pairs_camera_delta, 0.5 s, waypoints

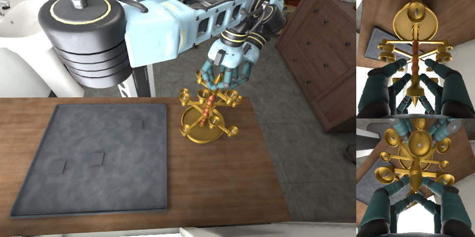R 112 -107 499, -12 60 79, 80 53 -29, 18, tips 19 -17 130, 19 17 131, -19 4 127, -19 -6 127. L 178 -138 587, -53 79 31, 72 61 -34, 34, tips 19 25 131, 19 -25 131, -19 -17 133, -19 16 133. Base. Camera 686, 5 -52 -85

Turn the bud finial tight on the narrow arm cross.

R: position x=-6 y=-10 z=+4 rotation rx=-2.0 ry=+19.8 rz=+32.5 grip=-14 thumb thumb_x=+0 thumb_y=+30 thumb_z=-16 index index_x=+0 index_y=-42 index_z=-29 middle middle_x=+0 middle_y=-29 middle_z=-22 ring ring_x=+0 ring_y=+29 ring_z=-22 | L: position x=-3 y=-1 z=+1 rotation rx=+0.0 ry=+0.2 rz=-0.1 grip=-1 index index_x=+0 index_y=+0 index_z=+0 middle middle_x=+0 middle_y=+12 middle_z=-4 ring ring_x=+0 ring_y=-13 ring_z=-4 | base forward=+0 left=+0 turn_left=+0.0
